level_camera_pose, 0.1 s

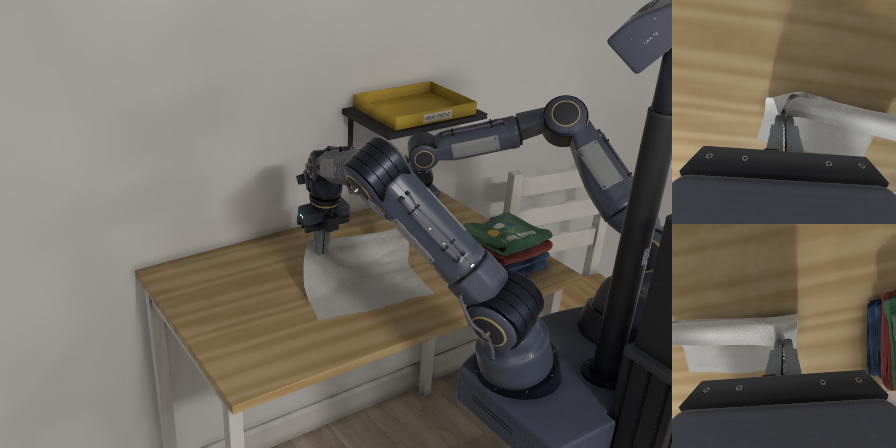R 189 864 1602, -8 99 12, 91 3 41, 2. L -20 863 1512, -6 99 12, 86 -1 51, 2. Base. Camera 985, 1 47 88, 100 -2 0
R547716651492599512591503541002 L495716628494599512586499551002 B500500500

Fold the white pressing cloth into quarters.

R550717647493599512591501541000 L497717624492599512585500552000
